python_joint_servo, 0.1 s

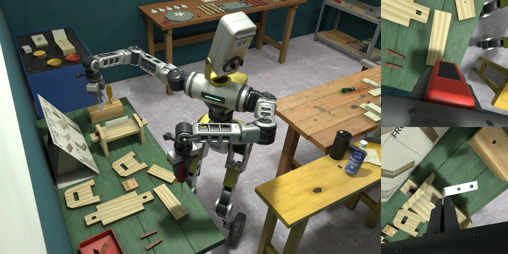R joints 73 107 -59 100 97 -104 62, 264 -555 1056, 0 -1 -100, -91 -41 1, 3. L joints 106 18 -96 78 109 -90 -59, 481 41 1047, -4 -8 -100, -88 48 0, 42. Torso joints 409. Base. Camera 1267 475 1988, -70 -35 -63, -46 89 1
right.servo_j([1.281, 1.861, -1.029, 1.746, 1.691, -1.814, 1.074])
right.gripper.move(0.003)
left.servo_j([1.845, 0.314, -1.673, 1.367, 1.905, -1.565, -1.029])
left.gripper.move(0.042)
torso.move(0.409)
base.move(0.000, 0.000, 0.000)

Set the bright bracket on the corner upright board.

right.servo_j([1.303, 1.825, -1.018, 1.903, 1.732, -1.827, 1.148])
right.gripper.move(0.000)
left.servo_j([1.846, 0.315, -1.672, 1.368, 1.905, -1.565, -1.029])
left.gripper.move(0.032)
